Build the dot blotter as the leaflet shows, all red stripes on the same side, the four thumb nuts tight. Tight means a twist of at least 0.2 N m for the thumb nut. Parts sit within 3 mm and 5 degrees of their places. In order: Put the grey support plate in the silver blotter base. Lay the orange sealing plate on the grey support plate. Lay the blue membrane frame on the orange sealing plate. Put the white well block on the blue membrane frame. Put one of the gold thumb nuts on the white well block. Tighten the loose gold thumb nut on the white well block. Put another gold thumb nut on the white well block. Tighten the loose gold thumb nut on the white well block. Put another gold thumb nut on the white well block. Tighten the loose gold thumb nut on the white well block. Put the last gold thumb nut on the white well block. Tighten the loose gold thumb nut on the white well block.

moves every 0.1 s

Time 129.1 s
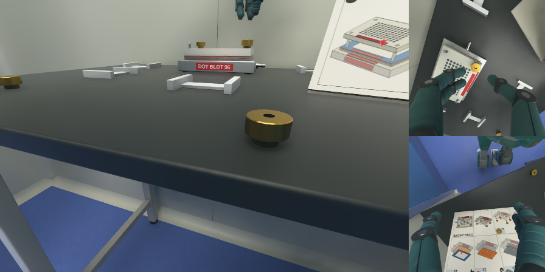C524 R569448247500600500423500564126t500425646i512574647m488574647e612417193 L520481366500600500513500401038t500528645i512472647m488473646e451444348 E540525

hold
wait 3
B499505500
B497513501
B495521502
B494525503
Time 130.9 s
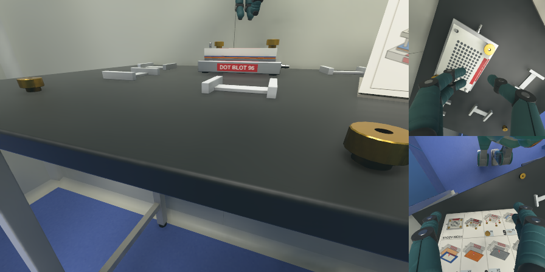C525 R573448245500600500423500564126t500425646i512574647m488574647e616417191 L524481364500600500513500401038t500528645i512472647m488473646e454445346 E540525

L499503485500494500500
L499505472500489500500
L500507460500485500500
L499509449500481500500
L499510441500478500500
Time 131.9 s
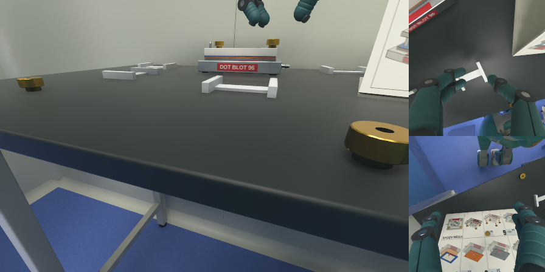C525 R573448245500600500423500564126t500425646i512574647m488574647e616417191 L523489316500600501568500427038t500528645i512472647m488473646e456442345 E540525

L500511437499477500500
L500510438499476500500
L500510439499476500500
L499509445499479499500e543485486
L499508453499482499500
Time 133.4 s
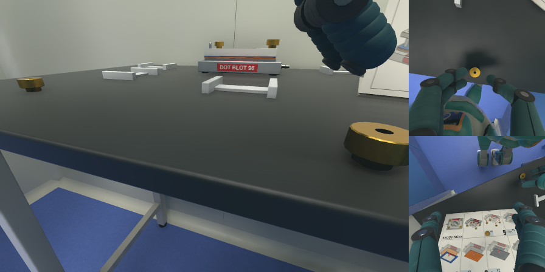C525 R573448245500600500423500564126t500425646i512574647m488574647e616417191 L522498269500600500598500478035t500526645i512475647m488474646e489435336 E540525

L498520496t500497500i500503500m500503500
L498520497t500499501i500501501m500502501
L499516498t500498500i500502500m500502500
L500511499t500500501i500501500
L500506500i500500499
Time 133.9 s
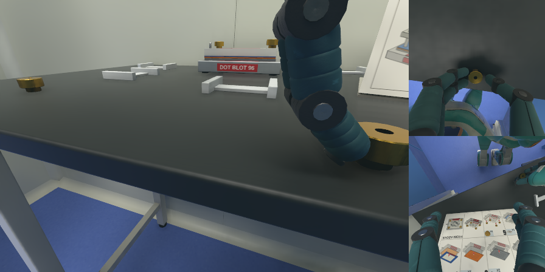C525 R573448245500600500423500564126t500425646i512574647m488574647e616417191 L521508267500600500598500478030t500524645i512478647m488477647e493440336 E540525

Li500499500
Li500499500
Lt500495500i500503501m500504500
Lt500494500i500504500m500505500
Lt500494500i500505500
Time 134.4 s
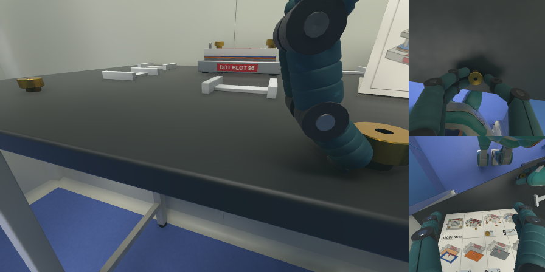C525 R573448245500600500423500564126t500425646i512574647m488574647e616417191 L521508268500600500598500478025t500521646i512479647m488480647e493441337 E540525

Lt500494500i500506500m500505500
Li500505500m500505500
Lt500498499i500501499m500501500
Lt500495497i500504498m500502499
Lt500491496i500507497m500505498
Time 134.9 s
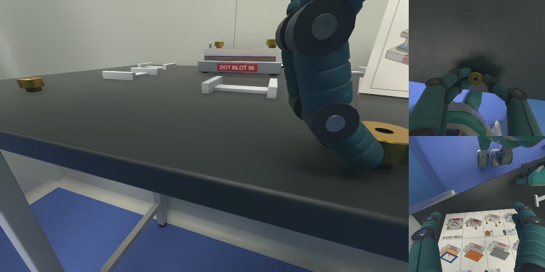C525 R573448245500600500423500564126t500425646i512574647m488574647e616417191 L521508268500600500598500478018t500517646i512481647m488483647e493441337 E540525

Lt500490496
Lt500493498m500504498
hold
hold
L500498500m500504499
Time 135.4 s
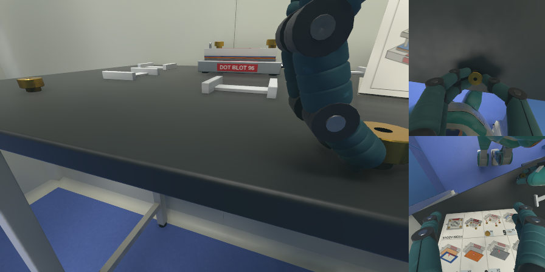C525 R573448245500600500423500564126t500425646i512574647m488574647e616417191 L521508268500600500598500478017t500516645i512481647m488484646e493441337 E540525

L500494500500499500500
L501489502500497500500
L501484505500494500500
L503480514500486500500e481487504
L506478525500475500500e470486508
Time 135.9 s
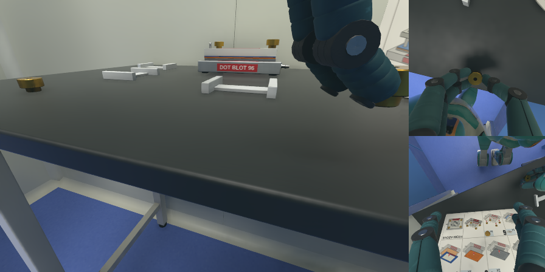C525 R573448245500600500423500564126t500425646i512574647m488574647e616417191 L522500272500600500600500494017t500516645i512481647m488484646e488436337 E540525

L508480538500464500500e461489510
L511481548500455500500e457491510
L512484555500449500500
L513486558500447500500
L513487561500446500500
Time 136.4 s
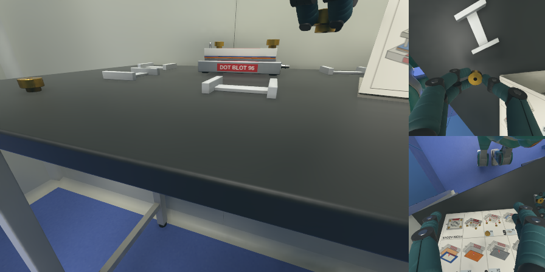C525 R573448245500600500423500564126t500425646i512574647m488574647e616417191 L528492297500600499574501568017t500516645i512481647m488484646e467433342 E540525

L514487560500446500500e479497501
L514488560501446500500t500492497i500508497m500505498e486497500
L513488560501446500500t500491496i500509497m500506498e491496499
L512489560501447500500t500490496i500510497
L512489562501446500500m500506498
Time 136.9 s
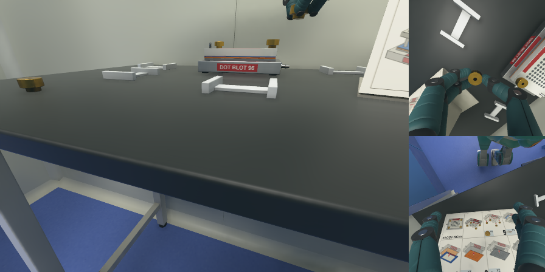C525 R573448245500600500423500564126t500425646i512574647m488574647e616417191 L535485333500600499472501596016t500516645i512482646m488484646e460432342 E540525

L511492562501446500500
L510495561501445500500
L509501560501446500500
L509507558501448500500e521503499
L508513552501453500500
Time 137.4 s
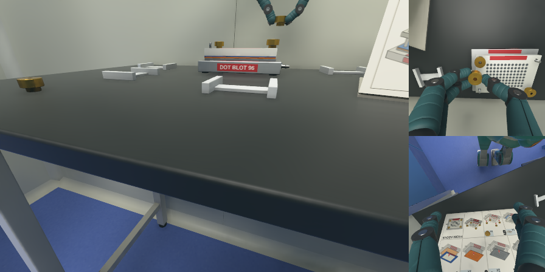C525 R573448245500600500423500564126t500425646i512574647m488574647e616417191 L540485366500600499404500527016t500516645i512482646m488484646e468433342 E540525

L507515542501460500500
L505514529501471500500
L504510517501483500500
L503506507501492500500t500492497i500509497m500505498
Lt500494498i500507498m500504499
